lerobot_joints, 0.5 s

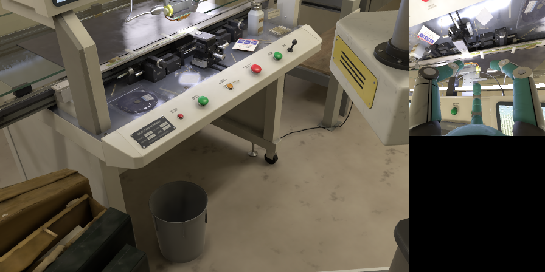R joints -35 93 85 -5 -58 -53, 674 414 1086, 48 25 -84, -5 97 25, 56, tips 0 -36 146, 31 18 147, -31 18 146. Torso joints 814. Camera -555 480 1432, 82 -4 -58, -6 -100 -3
{"j1.pos": -34.9, "j2.pos": 93.4, "j3.pos": 84.5, "j4.pos": -4.7, "j5.pos": -57.9, "j6.pos": -53.2, "grip.pos": 39, "thumb_x.pos": 0.0, "thumb_y.pos": -35.9, "thumb_z.pos": 146.3, "index_x.pos": 31.4, "index_y.pos": 18.1, "index_z.pos": 146.6, "middle_x.pos": -31.2, "middle_y.pos": 17.9, "middle_z.pos": 146.2, "t1.pos": 814.1}

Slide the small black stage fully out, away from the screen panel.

{"j1.pos": -34.8, "j2.pos": 95.2, "j3.pos": 86.2, "j4.pos": -4.5, "j5.pos": -58.7, "j6.pos": -53.3, "grip.pos": 40, "thumb_x.pos": 0.0, "thumb_y.pos": -36.0, "thumb_z.pos": 146.2, "index_x.pos": 31.7, "index_y.pos": 17.7, "index_z.pos": 146.9, "middle_x.pos": -30.9, "middle_y.pos": 17.7, "middle_z.pos": 145.9, "t1.pos": 760.4}
